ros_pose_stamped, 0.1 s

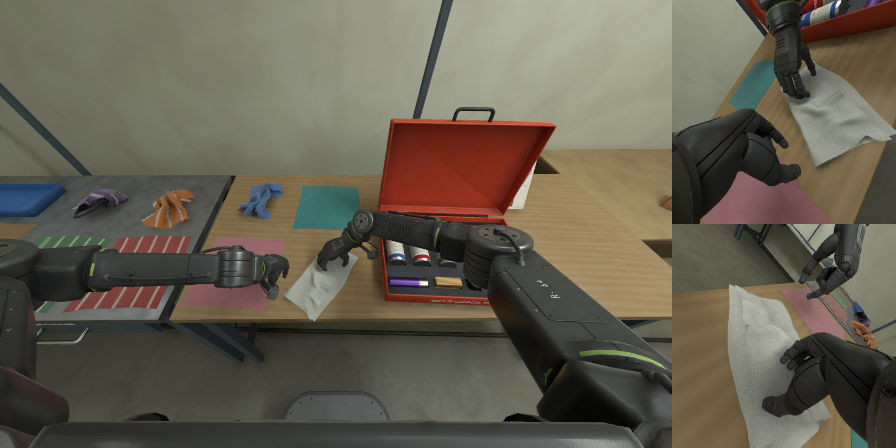R 502 5 13, 0 0 -100, -20 98 1, 49, tips 13 9 105, 18 71 105, 3 71 105, -11 71 102, -23 73 92. L 419 155 72, -8 5 -100, -90 42 9, 15, tips 13 -20 105, 12 -59 105, 5 -37 62, -8 -34 56, -18 -33 50. Base. Head 0 49. Camera 131 1 641, 66 0 -75, 0 -100 0
right_pose: {position: {x: 0.5017, y: 0.0053, z: 0.0128}, orientation: {x: 0.102, y: -0.995, z: -0.002, w: 0.001}}
right_gripper: {position: 0.0493}
right_thumb: {thumb_x: 0.0132, thumb_y: 0.0088, thumb_z: 0.1046}
right_index: {index_x: 0.0178, index_y: 0.0708, index_z: 0.1049}
right_middle: {middle_x: 0.0028, middle_y: 0.0707, middle_z: 0.1050}
right_ring: {ring_x: -0.0107, ring_y: 0.0712, ring_z: 0.1024}
right_little: {little_x: -0.0233, little_y: 0.0727, little_z: 0.0916}
left_pose: {position: {x: 0.4189, y: 0.1548, z: 0.0725}, orientation: {x: 0.538, y: -0.841, z: -0.044, w: 0.020}}
left_gripper: {position: 0.0152}
left_thumb: {thumb_x: 0.0125, thumb_y: -0.0200, thumb_z: 0.1046}
left_index: {index_x: 0.0124, index_y: -0.0587, index_z: 0.1053}
left_middle: {middle_x: 0.0050, middle_y: -0.0369, middle_z: 0.0620}
left_ring: {ring_x: -0.0083, ring_y: -0.0338, ring_z: 0.0555}
left_little: {little_x: -0.0182, little_y: -0.0330, little_z: 0.0502}
base: {forward: 0.0000, left: 0.0000, turn_left: 0.000}
head: {pan: 0.002, tilt: 0.851}

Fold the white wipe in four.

right_pose: {position: {x: 0.5017, y: 0.0051, z: 0.0099}, orientation: {x: 0.103, y: -0.995, z: -0.006, w: 0.002}}
right_gripper: {position: 0.0481}
right_thumb: {thumb_x: 0.0102, thumb_y: 0.0098, thumb_z: 0.1046}
right_index: {index_x: 0.0178, index_y: 0.0709, index_z: 0.1049}
right_middle: {middle_x: 0.0038, middle_y: 0.0707, middle_z: 0.1060}
right_ring: {ring_x: -0.0107, ring_y: 0.0714, ring_z: 0.1024}
right_little: {little_x: -0.0232, little_y: 0.0729, little_z: 0.0916}
left_pose: {position: {x: 0.4099, y: 0.1088, z: 0.0600}, orientation: {x: 0.510, y: -0.855, z: -0.082, w: 0.046}}
left_thumb: {thumb_x: 0.0127, thumb_y: -0.0201, thumb_z: 0.1046}
left_index: {index_x: 0.0122, index_y: -0.0588, index_z: 0.1053}
left_middle: {middle_x: 0.0049, middle_y: -0.0375, middle_z: 0.0618}
left_ring: {ring_x: -0.0084, ring_y: -0.0339, ring_z: 0.0560}
left_little: {little_x: -0.0180, little_y: -0.0333, little_z: 0.0494}
head: {pan: 0.004, tilt: 0.850}
